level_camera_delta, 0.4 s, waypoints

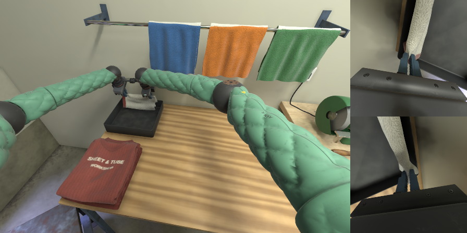R -159 604 878, 6 91 40, 14 -41 90, 8. L -331 605 901, 6 92 40, -14 40 -91, 7. Base. Head 0 41. Camera 1532, 0 67 75, 100 0 0

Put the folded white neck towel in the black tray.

R499521494493500501498 L500520496493499501499 E501500
